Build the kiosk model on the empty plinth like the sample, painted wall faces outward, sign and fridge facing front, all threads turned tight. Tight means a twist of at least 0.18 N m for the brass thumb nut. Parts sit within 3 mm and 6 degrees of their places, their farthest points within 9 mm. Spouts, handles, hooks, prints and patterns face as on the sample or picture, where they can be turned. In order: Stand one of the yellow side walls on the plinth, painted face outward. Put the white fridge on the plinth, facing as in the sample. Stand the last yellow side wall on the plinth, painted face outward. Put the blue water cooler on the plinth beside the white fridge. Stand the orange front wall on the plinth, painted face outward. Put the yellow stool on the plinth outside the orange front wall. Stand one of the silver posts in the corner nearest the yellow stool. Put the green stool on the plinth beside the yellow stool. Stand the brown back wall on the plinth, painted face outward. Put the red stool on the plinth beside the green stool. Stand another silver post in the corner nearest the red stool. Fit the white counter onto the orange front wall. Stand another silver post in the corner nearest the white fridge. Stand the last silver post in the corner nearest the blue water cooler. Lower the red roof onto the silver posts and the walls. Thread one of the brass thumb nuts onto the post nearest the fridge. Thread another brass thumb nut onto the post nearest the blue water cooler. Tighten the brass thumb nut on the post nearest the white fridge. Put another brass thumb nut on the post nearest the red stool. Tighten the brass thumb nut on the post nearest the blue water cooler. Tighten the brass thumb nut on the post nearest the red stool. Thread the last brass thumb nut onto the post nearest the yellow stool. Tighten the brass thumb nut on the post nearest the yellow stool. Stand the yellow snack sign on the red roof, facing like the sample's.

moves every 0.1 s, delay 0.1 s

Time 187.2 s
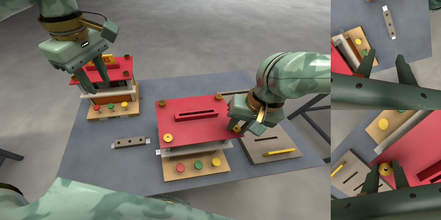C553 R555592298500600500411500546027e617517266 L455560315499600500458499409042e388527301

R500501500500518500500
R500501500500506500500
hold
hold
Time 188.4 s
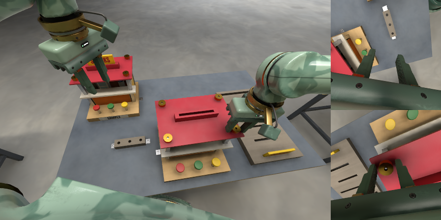C553 R555592298500600499404499471038e619523266 L455560315500600500458499409042e388528301

R500500499500443500500
R500500500500443500500
R500500500500443500500
R500500500500444500500
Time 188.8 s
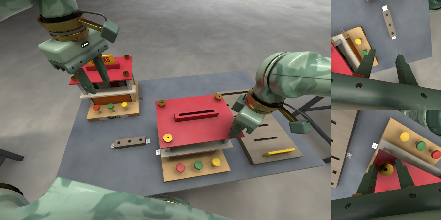C553 R555592298500600499461499408038e620529266 L455560315500600500459499409042e388528301

R500499499500443500500
R500499499500444500500
R500500500501443500500
R500500500501443500500
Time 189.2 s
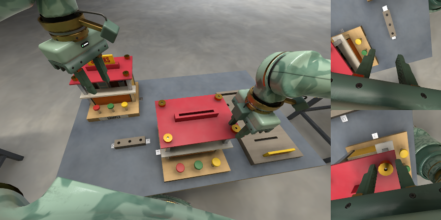C553 R555592298500600499545500411038e620535266 L455560315500600500458499409042e388528301

R500500499500444500500
R500500499500444500500e498517501
R500500500500444500500
R500500500500443500500
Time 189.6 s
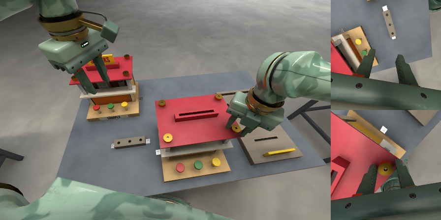C553 R555592298500600499597500476038e620541266 L455560315499600500458499409042e388527300

R500500500501443500500
R499500499501444500500
R499500499500443500500
R500500500500445500500e497517500
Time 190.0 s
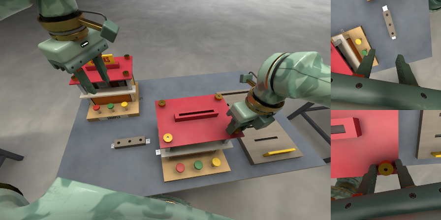C553 R555592298500600500587501550038e620547266 L455560315499600500459499409042e388527301

R500500500500455500500
R500500499500466500500
R500499499500481500500
hold
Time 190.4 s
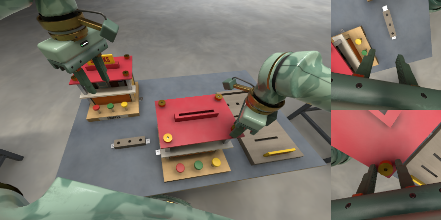C553 R555592298499600500550501587038e619552266 L455559315499600500459499409042e388527300

hold
R500500500
R500500500500500500475
hold
R500499500500502499500
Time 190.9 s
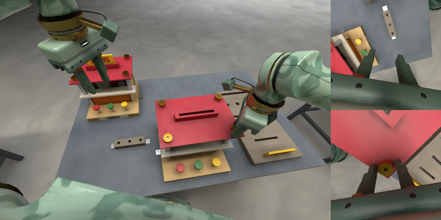C553 R555592298499600500550501587027e619552266 L455559315499600500458499409042e388527300

R500499500500514499500
R500499500500529500500
R500500499500543500500
R500500499500552500500
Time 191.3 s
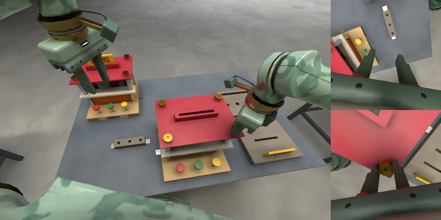C553 R555592298500600499580501560027e619548266 L455559315499600500458499409042e388527301

R500500499500556500500e502487500
R500500500500557500500
R500500500500556500500
R500501499500556500500
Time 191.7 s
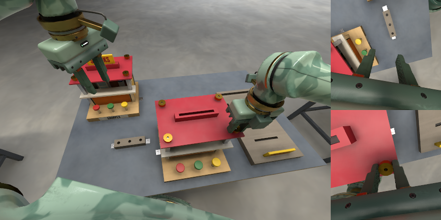C553 R555592298500600499599500489027e620542266 L455559315499600500458499409042e388527301

R500501499500557500500
R500501499500556500500
R500501500500557500500
R500501500500558500500
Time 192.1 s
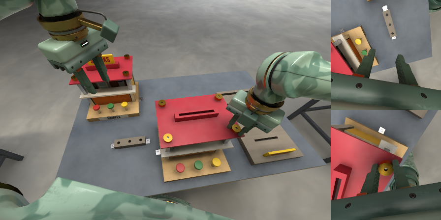C553 R555592298500600499556500417027e620535266 L455559315499600500458499409042e388527301

R500501499500558500500
R500501499500556500500
R500501499500556501500
R500501499500556501500
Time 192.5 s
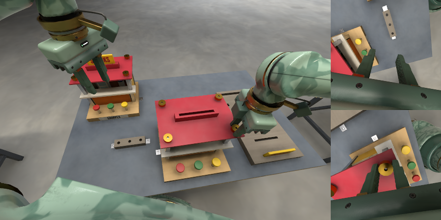C553 R555592298500600499462499408027e620529266 L455559315499600500458499409042e388527301

R500501500500556500500
R500501500500557500500
R500501499500557500500
R500501499500557500500
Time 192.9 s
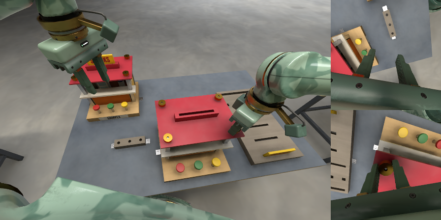C553 R555592298500600500409500458027e619523266 L455559315499600500459499409042e388527301

R500501499500557500500
R500501499500556501500e497491500
R500501499500547501500
R500501499500534501500
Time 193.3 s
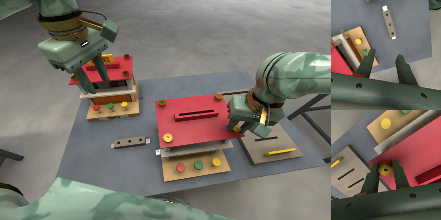C553 R555592298500600500411500546027e618518266 L455560315499600500458499409042e388527301

R500501500500519501500
hold
hold
R500500500500499500510
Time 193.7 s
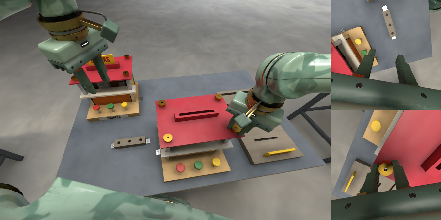C553 R555592298500600500421500561027e617516266 L455560315500600500458499409042e388527301

R500499499500497500500
R500499499500485501500
R499499499500471501500
R499500500500457500500
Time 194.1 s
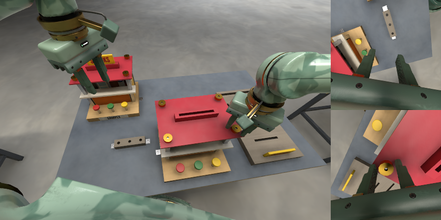C553 R555592298500600500412500548037e618518266 L455560315499600500458499409042e388527300

R500500500500447500500
R500500500500445500500
R500500499500444500500
R500500499500444500500
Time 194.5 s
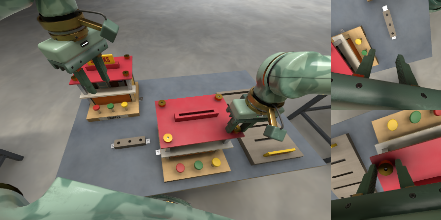C553 R555592298499600499404499471037e619524266 L455559315500600500458499409042e388527300

R500500500500443500500
R500500500500443500500
R500500500500443500500
R500499499501444500500
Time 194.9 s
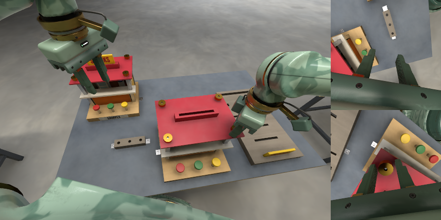C553 R555592298499600499460498408037e620530266 L455560315500600500459499409042e388527300

R500499499501443500500
R500500499500443500500
R500500500500444500500
R500500500500443500500
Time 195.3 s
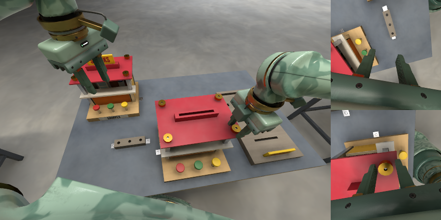C553 R555592298499600499554499416037e620536266 L455560315500600500459499409042e388527300

R500500500500443500500e498518501
R500500499500444500500
R500500499501444500500
R500500500501444500500
